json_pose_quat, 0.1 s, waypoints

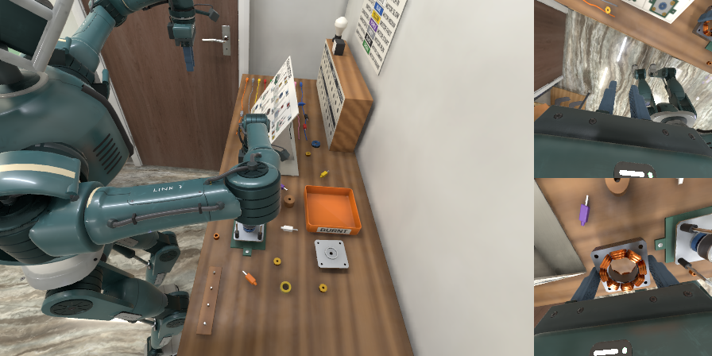R 463 -11 79, 0 0 -100, -41 -91 -1, 80. L 360 300 324, 1 -1 -100, -27 -96 0, 23. Base. Camera 253 -538 687, 30 62 -72, 93 -37 7
{"right": {"position": [0.463, -0.011, 0.079], "rotation": [0.003, -0.977, 0.212, -0.002], "gripper": 0.080}, "left": {"position": [0.360, 0.300, 0.324], "rotation": [0.003, 0.991, -0.136, 0.005], "gripper": 0.023}, "base": [0.000, 0.000, 0.000]}

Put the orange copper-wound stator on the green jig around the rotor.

{"right": {"position": [0.451, -0.039, 0.153], "rotation": [0.005, -0.978, 0.208, -0.003], "gripper": 0.068}, "left": {"position": [0.360, 0.300, 0.325]}, "base": [0.000, 0.000, 0.001]}
